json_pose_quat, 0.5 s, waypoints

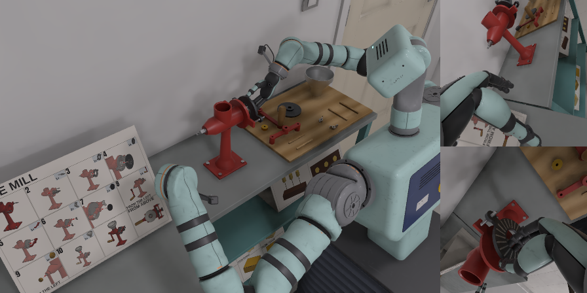R 513 88 1043, -4 100 -8, -4 -9 -100, 22, tips 13 22 104, 18 56 105, 4 57 105. L 336 446 983, 0 0 -100, -77 64 0, 81, tips 13 10 103, 18 -89 104, 3 -89 105. Base. Camera -236 818 1779, 58 -47 -67, -63 -77 0
{"right": {"position": [0.513, 0.088, 1.043], "rotation": [0.676, -0.736, 0.002, 0.027], "gripper": 0.022, "thumb": [0.013, 0.022, 0.104], "index": [0.018, 0.056, 0.105], "middle": [0.004, 0.057, 0.105]}, "left": {"position": [0.336, 0.446, 0.983], "rotation": [0.001, 0.423, -0.906, 0.002], "gripper": 0.081, "thumb": [0.013, 0.010, 0.103], "index": [0.018, -0.089, 0.104], "middle": [0.003, -0.089, 0.105]}, "base": [0.000, 0.000, 0.000]}

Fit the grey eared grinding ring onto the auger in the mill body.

{"right": {"position": [0.513, 0.089, 1.044], "gripper": 0.036, "thumb": [0.013, 0.012, 0.104], "index": [0.018, 0.067, 0.106], "middle": [0.004, 0.068, 0.106]}, "left": {"position": [0.336, 0.446, 0.984]}}
